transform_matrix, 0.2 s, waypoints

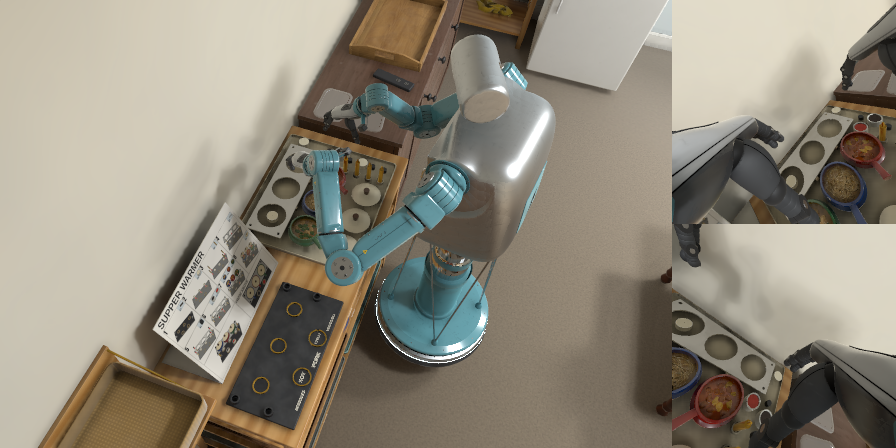R 472 -1 235, 0 0 -100, 100 0 0, 96, tips 15 -12 123, 21 106 124, 4 106 125. L 455 226 269, -3 -20 -98, -98 19 0, 96, tips 15 12 123, 21 -106 124, 4 -106 125. Base. Camera -125 1131 1579, 26 -50 -82, -86 -51 3
right matrix: 0.000 1.000 -0.001 0.472 1.000 0.000 -0.002 -0.001 -0.002 -0.001 -1.000 0.235; gripper: 0.096; thumb: 0.015 -0.012 0.123; index: 0.021 0.106 0.124; middle: 0.004 0.106 0.125
left matrix: -0.185 -0.982 -0.035 0.455 -0.961 0.188 -0.204 0.226 0.206 -0.005 -0.978 0.269; gripper: 0.096; thumb: 0.015 0.012 0.123; index: 0.021 -0.106 0.124; middle: 0.004 -0.106 0.125
base: 0.000 0.000 0.000

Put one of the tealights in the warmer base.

right matrix: -0.001 1.000 -0.001 0.472 1.000 0.001 0.000 -0.001 0.000 -0.001 -1.000 0.236
left matrix: -0.211 -0.977 -0.039 0.463 -0.962 0.214 -0.172 0.200 0.176 0.001 -0.984 0.271
